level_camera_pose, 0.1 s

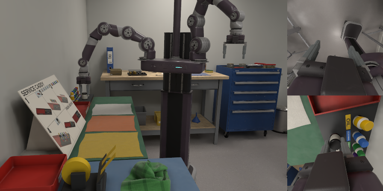R -422 362 1625, 0 100 0, -99 0 -12, 37. L 526 76 1365, 1 100 0, -93 1 36, 94. Base. Camera 431, 0 22 97, 100 -1 0
R395590656500600500401500488037 L632519591501600500407501536094 B500500500

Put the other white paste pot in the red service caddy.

R395592656500600500401500488031
